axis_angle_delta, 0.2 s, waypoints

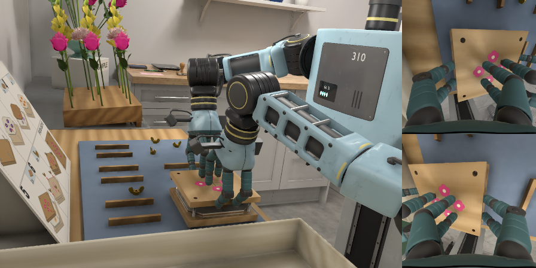R 396 -70 76, 0 32 -95, 0 -95 -32, 46, tips 19 -31 131, 19 31 131, -19 31 131, -19 -31 131. L 396 36 77, 0 -32 -95, 1 -95 32, 45, tips 19 31 131, 19 -31 131, -19 -31 131, -19 31 131. Base. Camera 674 623 376, -34 -90 -28, -94 33 9

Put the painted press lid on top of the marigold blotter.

right position: -0.1 0.3 -1.1; rotation: 1.00 0.01 0.08 0.5; gripper: 3.2; thumb: 0.0 0.0 0.0; index: 0.0 -1.0 -0.2; middle: 0.0 -1.2 -0.2; ring: 0.0 0.0 0.0
left position: -0.1 -0.3 -1.1; rotation: -0.98 -0.03 -0.18 0.5; gripper: 3.1; thumb: 0.0 0.0 0.0; index: 0.0 1.0 -0.2; middle: 0.0 1.2 -0.2; ring: 0.0 0.0 0.0
base: 0.0 0.0 0.0
